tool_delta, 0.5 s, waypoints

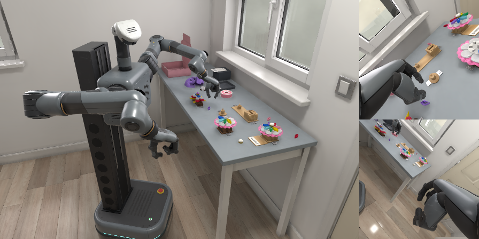R -60 554 721, -1 100 0, 86 0 51, 8, tips 17 29 108, 25 63 109, 6 44 75, -13 40 67. L 190 639 1417, -1 100 -1, -99 -1 -14, 8, tips 17 -29 124, 25 -64 125, 6 -44 75, -13 -40 67. Base. Camera 757, -1 49 87, 100 1 0

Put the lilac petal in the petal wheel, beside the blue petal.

R500500500500500500501t500500500i500500500m500500500r500500499 L440497564500499526499t500500500i500500500m500500500r500500500 B500500500
